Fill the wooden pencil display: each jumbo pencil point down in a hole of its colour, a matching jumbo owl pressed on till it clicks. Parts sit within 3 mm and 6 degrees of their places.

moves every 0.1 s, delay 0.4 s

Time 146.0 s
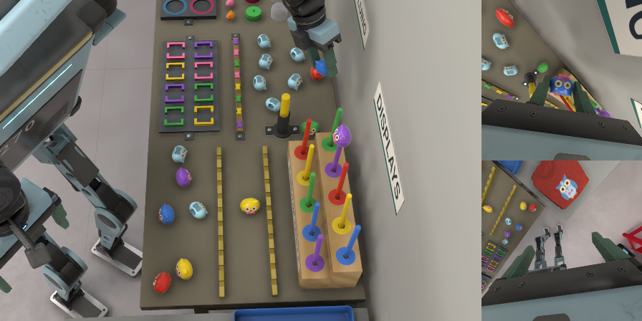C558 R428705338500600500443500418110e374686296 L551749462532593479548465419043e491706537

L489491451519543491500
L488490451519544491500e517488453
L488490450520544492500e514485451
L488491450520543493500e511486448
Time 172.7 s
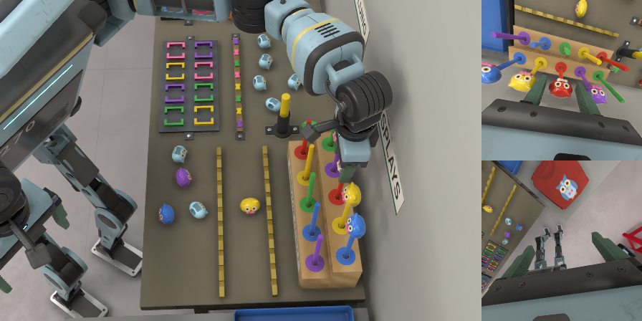C558 R429705338500600500443500418110e374686296 L554747401498600501497499600055e512699464

L519489455501500487500
L518490459500500489500
L516495466500500489500
L512507476500500490500
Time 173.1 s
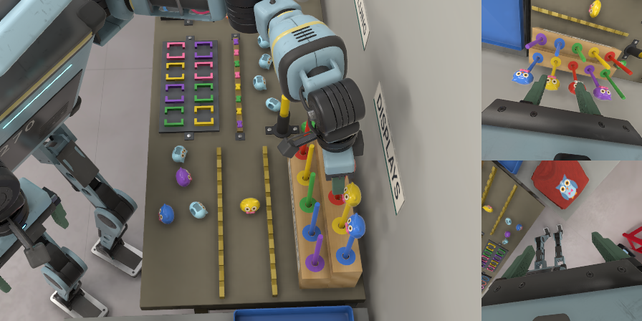C558 R428705338500600500443500418110e374686296 L550737387516599501497500600055e510693459

L508515485500500492500
L505511494
hold
hold
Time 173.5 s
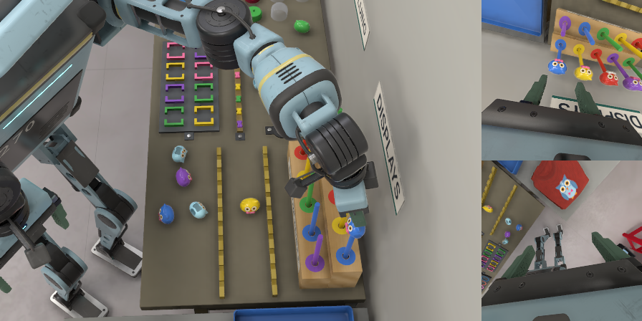C558 R428705338500600500443500418110e374686296 L557734370532595502497499600055e499691435

hold
L500511502
L500522503500501500500
L500525502
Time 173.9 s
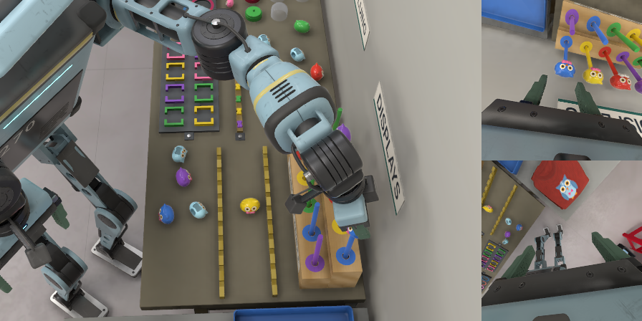C558 R429705338500600500443500418110e374686296 L558737368537593502497499600055e497694431

L500520501
L500512499
L500505499
hold
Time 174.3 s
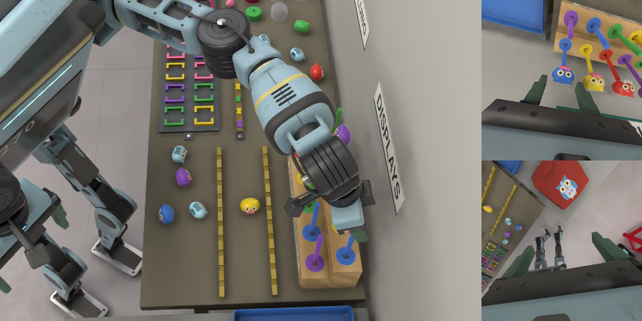C558 R428705338500600500443500418110e374686296 L558743369537593502498499600055e499696434

L500500501500500500479
hold
L500500500
hold
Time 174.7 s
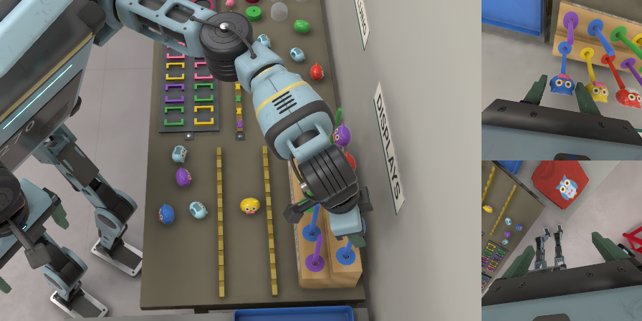C558 R428705338500600500443500418110e374686296 L558748368537593502498499600055e500699434

hold
hold
L500499499
L500498498500499500500
L500498498500499501500
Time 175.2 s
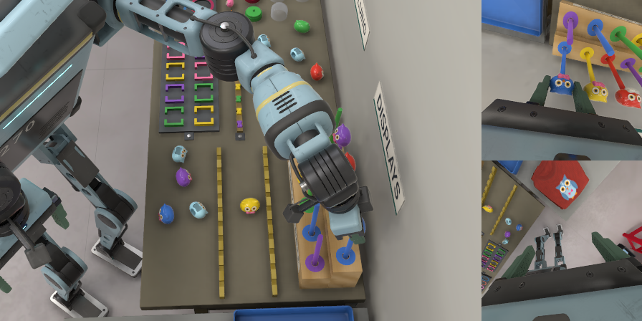C558 R428705338500600500443500418110e374686296 L558748369537593502498499600043e500698435

L499500498499500502512
L499502499499500502500
hold
L500500500
L498499500
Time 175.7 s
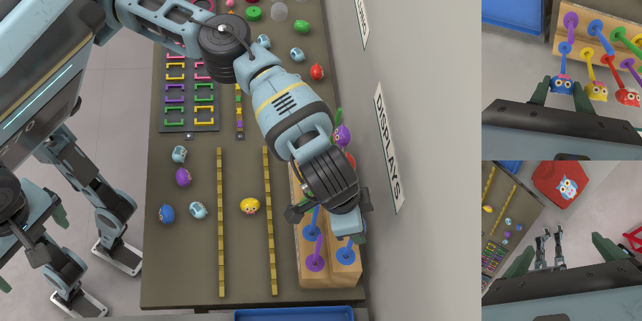C558 R428705338500600500443500418110e374686296 L559747368537593503497499600043e499698433

L486497499499499500500
L473496501498496500500
L468497512495486501500
L469499523492476503500
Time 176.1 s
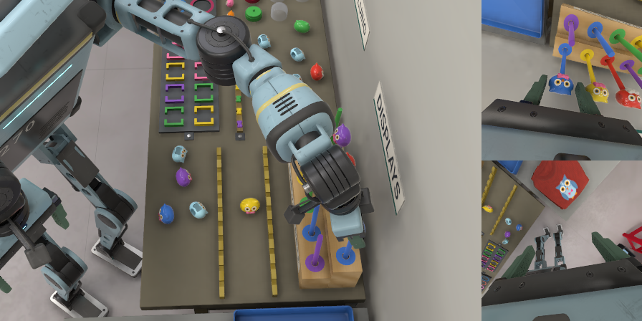C558 R428705338500600500443500418110e374686296 L558748368535594502497499600055e498699432

L475501534489470503500
L484504545488466503500
L491506553488464504500
L493506556488463504500
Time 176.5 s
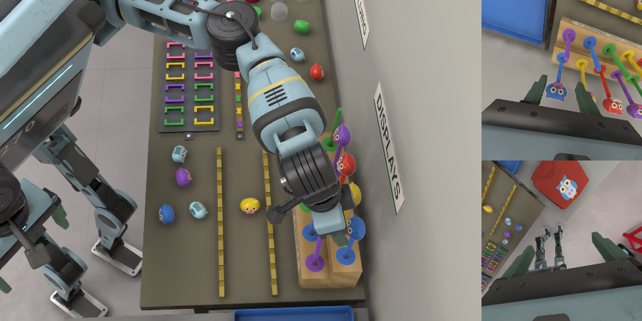C558 R428705338500600500443500418110e374686296 L548746370535594502487503599055e504696441

L493506557489462504500
L492506556490462504500e503505554
L492507556490463504500e499505554
L493507556490463504500e495506554
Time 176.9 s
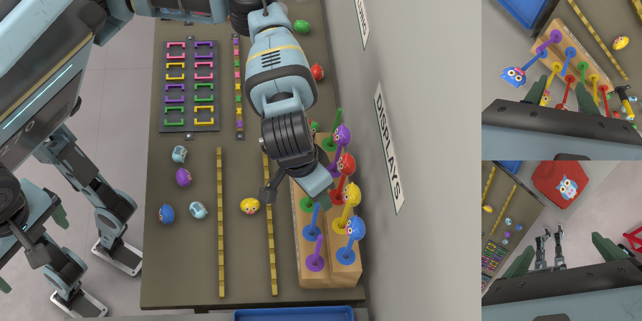C558 R428705338500600500443500418110e374686296 L540748388531595501442518579055e512697463

L493507556491462504500e491507554
L493506556492462503500e487506553
L492506555492463503500
L492506555492463504500
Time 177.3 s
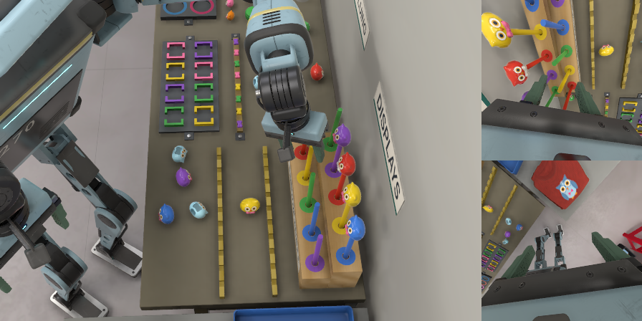C558 R428705338500600500443500418110e374686296 L537750412526597501408524532055e513699488

L492507555493463504500
L493506555494462504500
L493506554494462503500
L492506554494462503500
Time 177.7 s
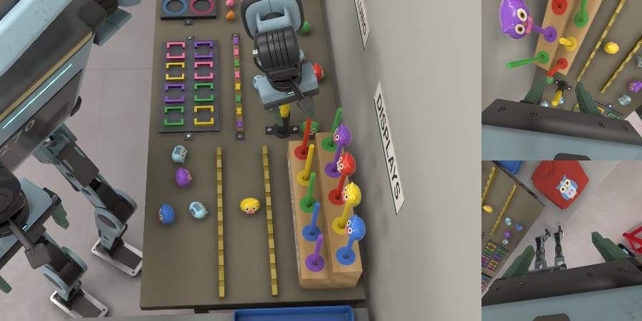C558 R428705338500600500443500418110e374686296 L534752434522598501404521481055e507702512

L492505555495463503500
L493506555495463503500
L493506555495462504500
L492506554496462504500e461503528
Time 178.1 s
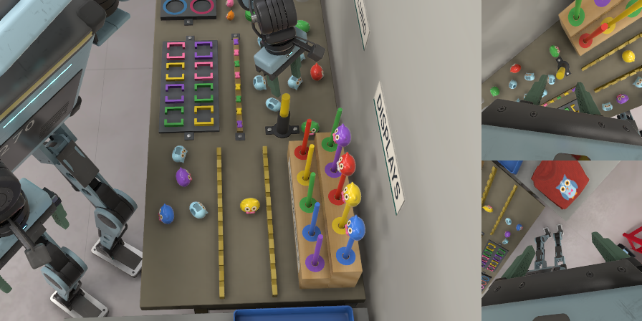C558 R428705338500600500443500418110e374686296 L530755462516599501436511424055e495705533

L492506554497463503500e461505523
L492506555497463503500e462504519
L493505555498462503500e462502517
L493506554498462503500e466501513
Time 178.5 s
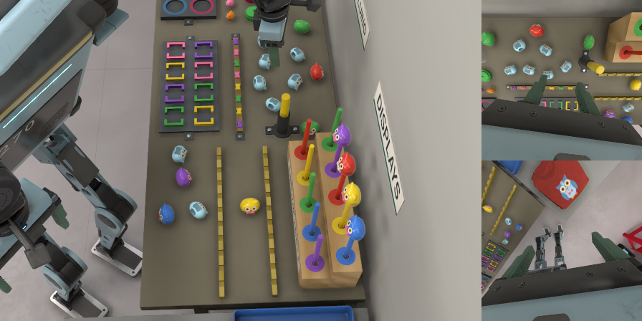C558 R428705338500600500443500418110e374686296 L527757483511599501480503402055e477706549

L495507554499462503500e472501509
L499509554499463503500e479500506
L507515550499467503500e492501502
L519520544500475502500e507501498
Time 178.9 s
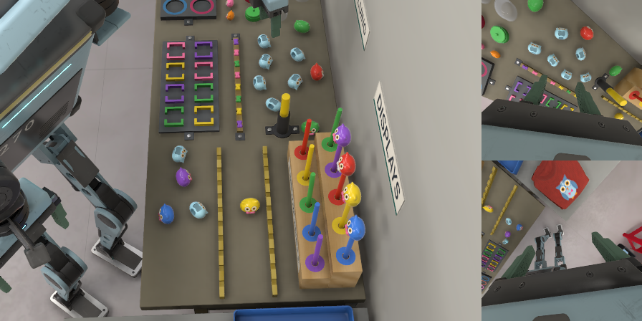C558 R428705338500600500443500418110e374686296 L523760507506600500538498407055e460707558

L530526533501485502500e521501494
L539529520500494500500e534501489
L544531510e541501485
L544534504
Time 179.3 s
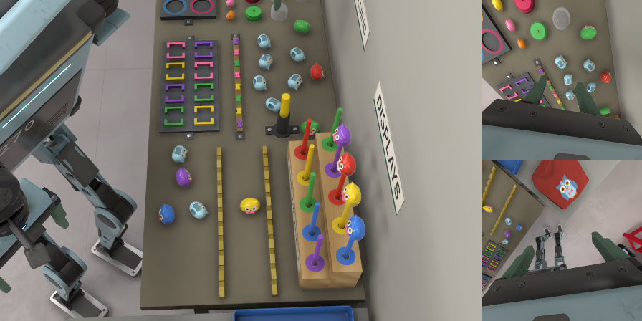C558 R428705338500600500443500418110e374686296 L522765534501600500585499448055e450708561

L536533500
L521533498
L509524498
hold
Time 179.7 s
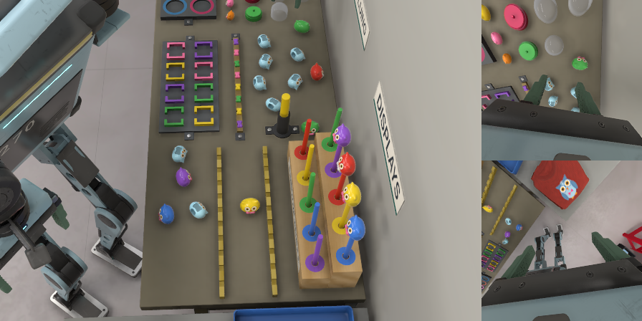C558 R428705338500600500443500418110e374686296 L537777545499600500592501461055e463708557

L501502499
hold
hold
hold
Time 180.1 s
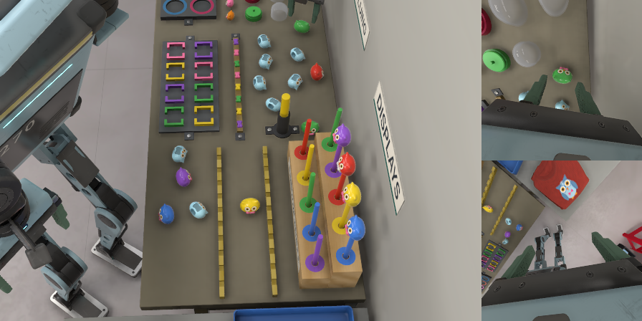C558 R429705338500600500443500418110e374686296 L548791545499600500592501461055e476709550

L500509500500499500500
L499519500
L500521500
L500518500
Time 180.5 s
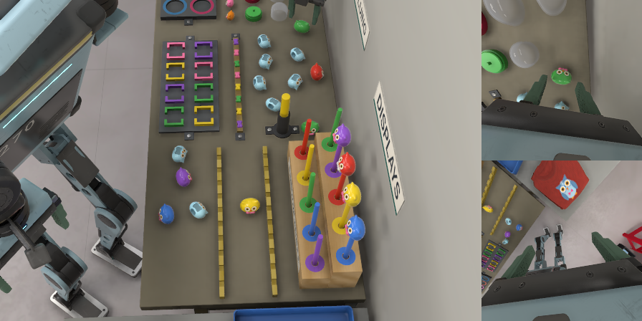C558 R428705338500600500443500418110e374686296 L548791545500600500592500460055e476709550

L500511500
L500505500500500500485
hold
hold
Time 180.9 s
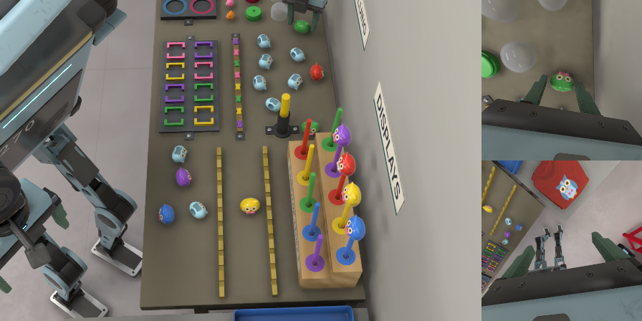C558 R428705338500600500443500418110e374686296 L548797545499600500592501461055e479709548

hold
hold
hold
hold
hold
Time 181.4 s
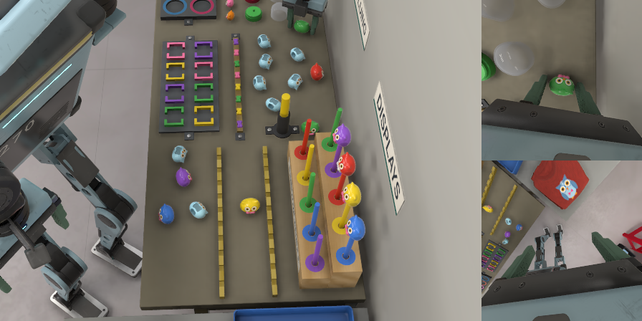C558 R428705338500600500443500418110e374686296 L548801545499600500592501461055e480710547

L500497500
L500485500
L499471500
L492460500
L485455498e473498518
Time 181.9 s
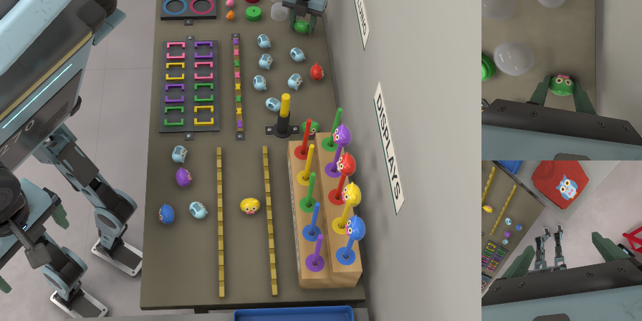C558 R428705338500600500443500418110e374686296 L548801545500600500592501461043e480710547

L474459491500505501500e467502518
L469467481500514501500
L477473467500529500500
L489476455500544501500
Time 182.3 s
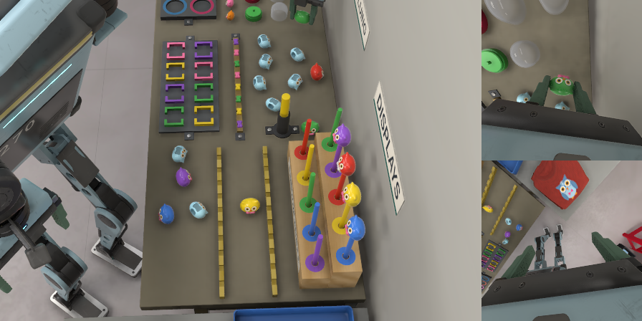C558 R428705338500600500443500418110e374686296 L547792545500600500592500461043e474708551

L497478449500551501500
L499479448500552501500e518500492
L499479449500552500500e520501490
L499478449499552500500e523499487
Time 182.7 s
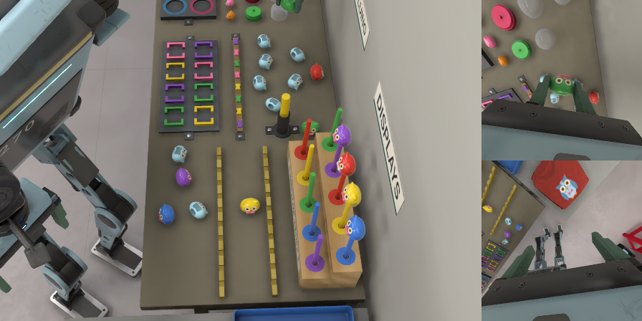C558 R428705338500600500443500418110e374686296 L536773537500600501581500441043e463708557

L499479449500551501500
L499479449500551500500
L499478449500552500500
L499479450500552500500
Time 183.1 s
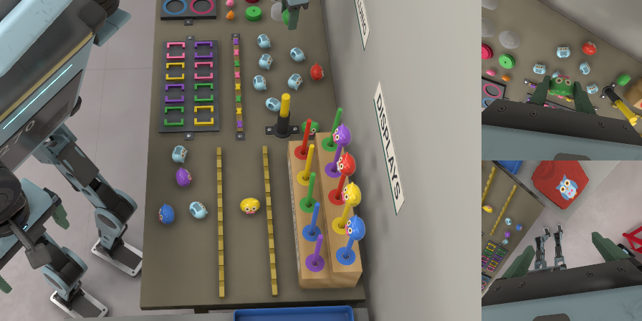C558 R428705338500600500443500418110e374686296 L535763514500600501515501401043e470707554

L499479450500551500500
L499478449500551501500
L499478449500551501500e530490467
L499479450499551500500e527487465
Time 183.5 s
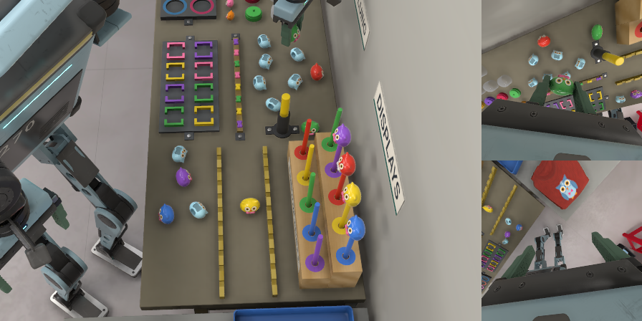C558 R428705338500600500443500418110e374686296 L535754492500600501440501420043e482706546

L500478450499552500500e525487463
L502478451500552500500e524488459
L510479452500551500500e522488456
L518481455500551500500
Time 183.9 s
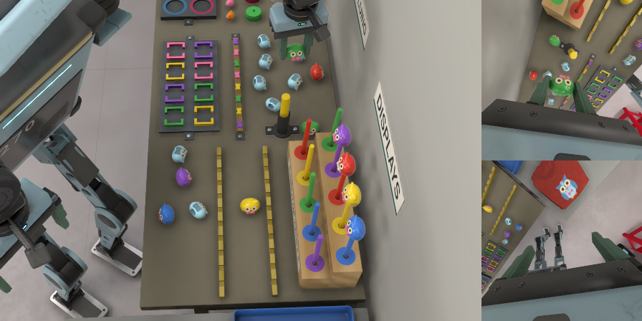C558 R428705338500600500443500418110e374686296 L534744469499600501401499487043e495703533

L528485466500548500500
L536489477499544499500
L537494486499539499500
L534498494500534499500
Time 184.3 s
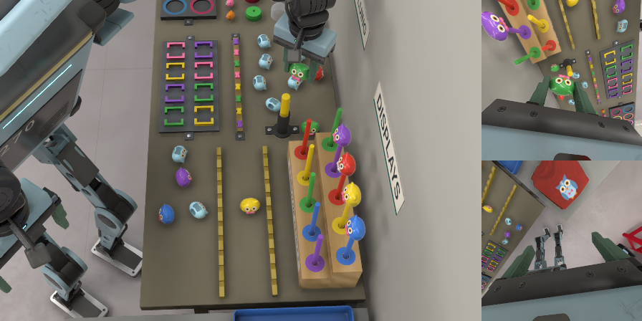C558 R428705338500600500443500418110e374686296 L535736450499600501415499553043e506697515

L524499499500523499500
hold
L502500501
hold
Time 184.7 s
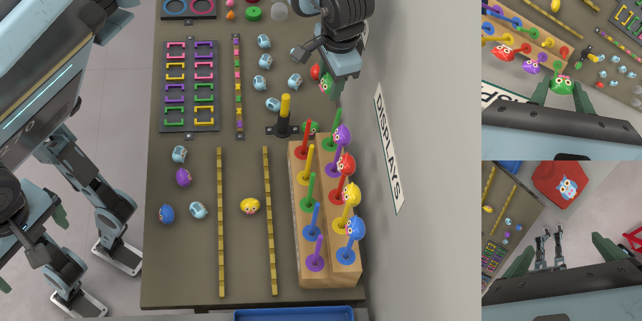C558 R428705338500600500443500418110e374686296 L550730435499600500477499597043e511694498

L501500501500500500500
L500508501
L499520500500500500490
L499530500
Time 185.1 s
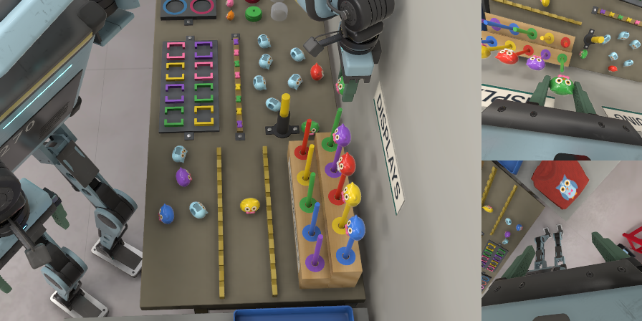C558 R428705338500600500443500418110e374686296 L556729435499600500497500600043e512694494

L500534500e500510506
L500529501
L500518500
L500510500
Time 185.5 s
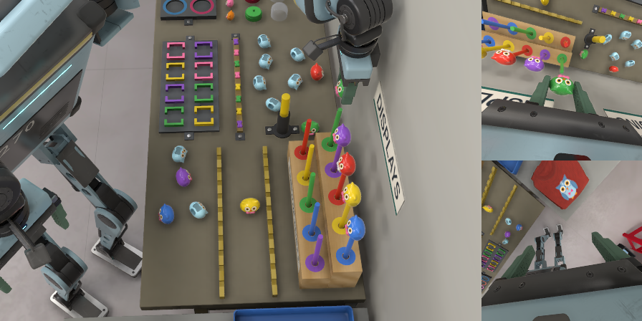C558 R428705338500600500443500418110e374686296 L556733435500600500497499600043e512696495

hold
L500500500
hold
hold
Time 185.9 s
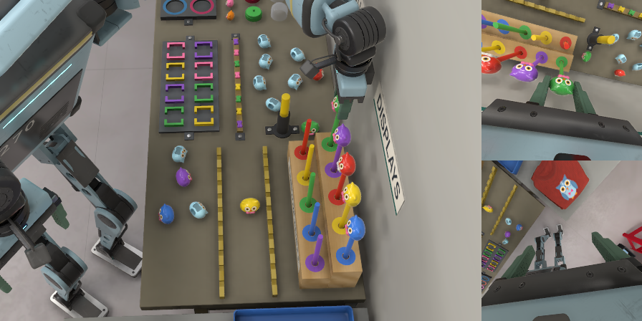C558 R428705338500600500443500418110e374686296 L556746435499600500497500600043e512700497

L499504500
L498510499
L498513500
L499514500
L500516501
L500516501
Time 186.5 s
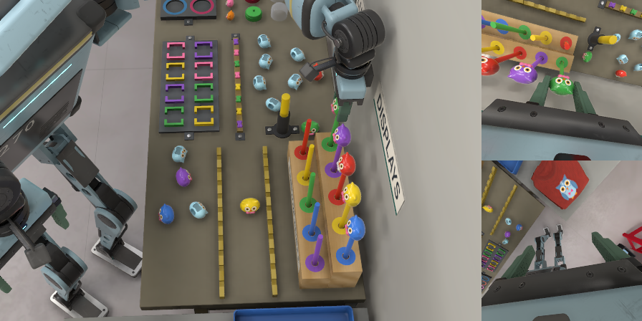C558 R428705338500600500443500418110e374686296 L556747435500600500497500600043e512701497

hold
hold
L500514501
L501506501
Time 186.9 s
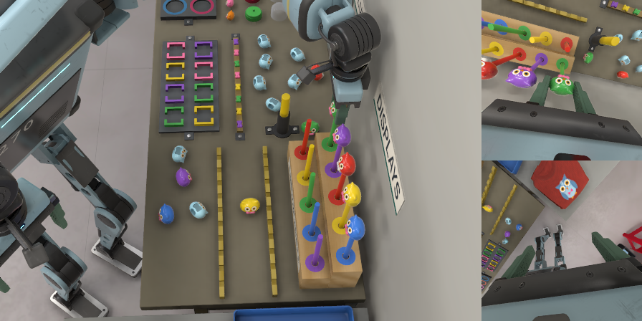C558 R428705338500600500443500418110e374686296 L555748435501600500497500600043e512701498

L500499501
L500498500500500502500
L499498500500500502512
L498499500500500502500
L499500500
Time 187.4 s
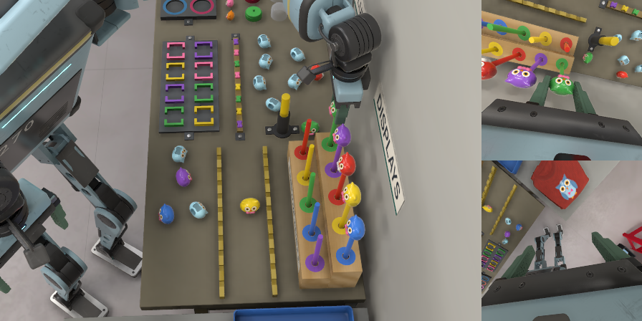C558 R428705338500600500443500418110e374686296 L555748435500600500497500600043e512701497

hold
L498500500
L487498500
L475498501
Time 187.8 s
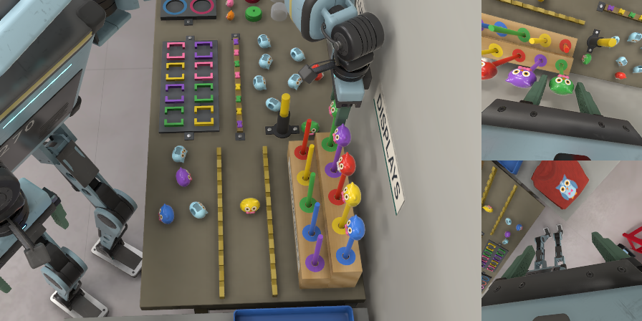C558 R428705338500600500443500418110e374686296 L555748435497600501497499600055e512701497

L470503512
L473512524
L487520535
L502526541500500500500
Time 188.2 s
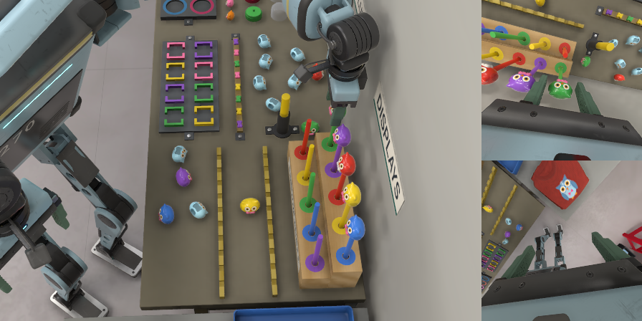C558 R428705338500600500443500418110e374686296 L551748435497600501497499600055e512701498

L509529543
L509529543
L509529544
L509529544500500499500
